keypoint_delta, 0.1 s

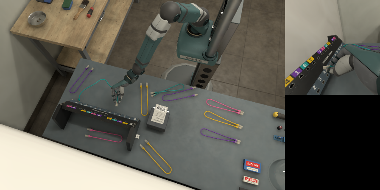R -213 1108 416, -12 54 -83, -99 2 15, 2, tips 16 34 125, 16 57 126, 7 44 64. Base. Camera 2090, -5 93 38, 100 5 0

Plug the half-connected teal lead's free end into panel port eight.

R486500505492501500501500499t501510497i501489496m500501500 B500500500
